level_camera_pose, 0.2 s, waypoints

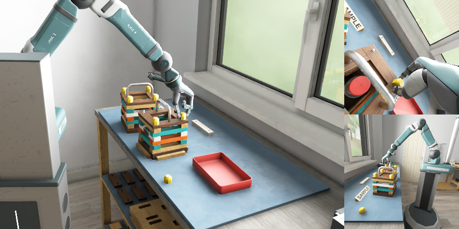R 58 538 1303, 0 98 -20, 82 11 56, 11, tips 16 28 124, 16 64 124, 7 44 68. Base. Camera 714, 1 38 92, 100 -3 0
R515635576500598480582511556011t500500500i500500500m500500500 B500500500

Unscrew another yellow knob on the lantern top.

R515635576505597476577511562013t499498500i500503500m500500502
